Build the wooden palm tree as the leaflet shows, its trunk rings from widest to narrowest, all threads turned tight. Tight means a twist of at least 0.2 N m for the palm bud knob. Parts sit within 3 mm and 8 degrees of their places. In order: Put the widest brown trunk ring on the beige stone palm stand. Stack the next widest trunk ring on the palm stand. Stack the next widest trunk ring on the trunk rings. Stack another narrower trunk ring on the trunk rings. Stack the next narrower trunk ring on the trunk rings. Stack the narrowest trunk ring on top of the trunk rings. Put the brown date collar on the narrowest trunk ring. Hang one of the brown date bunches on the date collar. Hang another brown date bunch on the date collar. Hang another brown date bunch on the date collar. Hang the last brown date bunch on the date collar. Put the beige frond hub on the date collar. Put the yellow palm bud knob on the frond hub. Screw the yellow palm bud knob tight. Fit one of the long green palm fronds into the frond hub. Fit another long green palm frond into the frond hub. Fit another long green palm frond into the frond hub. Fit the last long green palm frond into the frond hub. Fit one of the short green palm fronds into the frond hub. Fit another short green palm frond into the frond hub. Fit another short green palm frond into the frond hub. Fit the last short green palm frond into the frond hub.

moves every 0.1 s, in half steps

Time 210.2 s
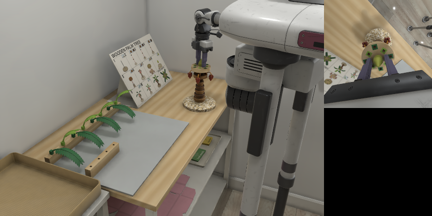C527 R545641629500600500556500417036e599581557

R500500500500394500500
R500500500500394500500
R500500500500394500500
R500500500500394498500
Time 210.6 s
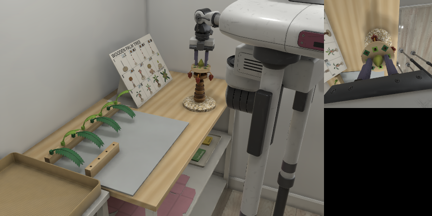C527 R545641629500600500598500478036e599584557

R500502500500394498500
R500500500500394500500
R500500500500418500500
R502500500500458500500
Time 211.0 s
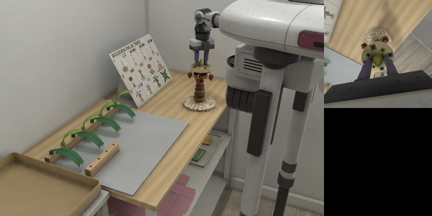C527 R545641629500600500591500541036e600587558

R500500500
hold
R500500500500500500464
hold
hold
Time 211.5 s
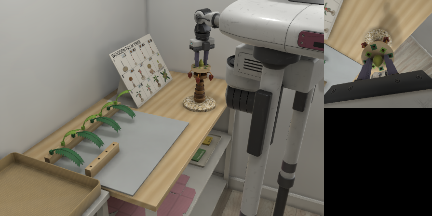C527 R545641629500600500590500543035e600587558

hold
hold
hold
R500500500500520500500
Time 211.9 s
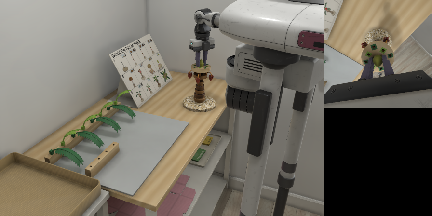C527 R545641629500600500591500542025e600587558

R500500500500556500500
R500500500500564500500
R500500500500540500500
hold
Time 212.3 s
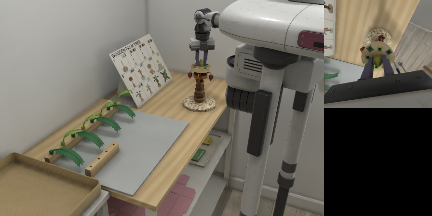C527 R545641629500600500599500510025e600586558

hold
hold
R500500500500502500515
hold
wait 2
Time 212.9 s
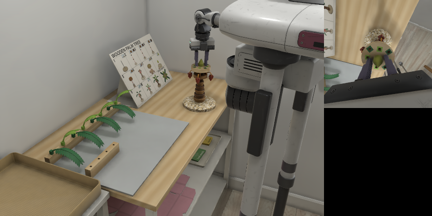C527 R545641629500600500600500510040e600586558

hold
hold
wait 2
R500486500
R498470500
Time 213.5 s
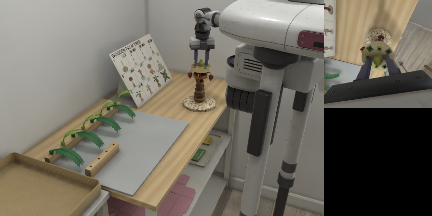C527 R545639629500600500600500509040e599585558

R488444498500498500500
R474430497500494500492
R440434496498488500500
R410452492496482499500
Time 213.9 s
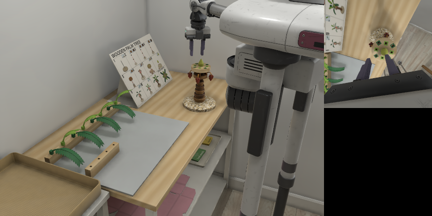C527 R537626628500600499599500515040e594580558

R392468489496478499500
R391476484496478499500
R390484478496478499500
R390496470496478499500
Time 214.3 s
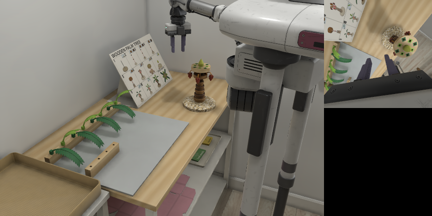C527 R517622625501600496596500529038e577578563

R391508464496478499500
R394516460496478497500
R396522457496478497500
R397524455496480499500
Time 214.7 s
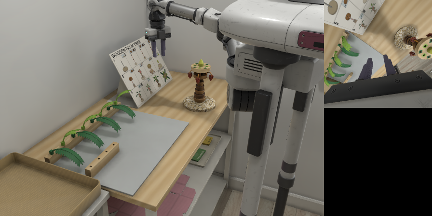C527 R495625618504600494590499544032e561580565

R399528455496480499500
R401530454496478499500
R403534452496478497500
R404536450496480497500
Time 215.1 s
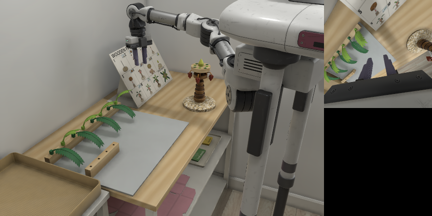C527 R474631608506599492582500557032e545583565

R406540449496480497500
R409542447496478497500
R411546446498478498500
R413550446498478498500
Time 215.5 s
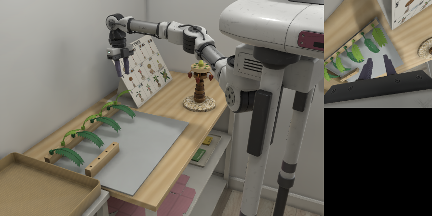C527 R455640598510599490573500569032e528589561

R417554445496478497500
R420558443496478497500
R424560442498480498500
R426562440498480498500
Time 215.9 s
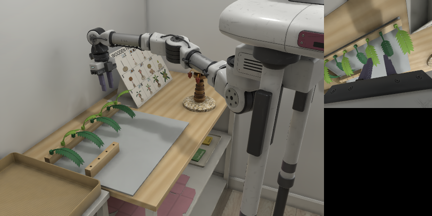C527 R436653584514599490560500580032e512596554

R431566439498478498500
R434568440498478498500
R440566443498480498500
R449562449498482498500
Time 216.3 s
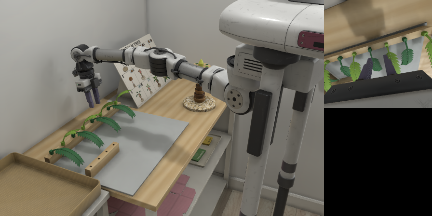C527 R423667572517598491547500588032e497604543

R463548462498486498500
R478530477500492498500
R490512490
R496504497
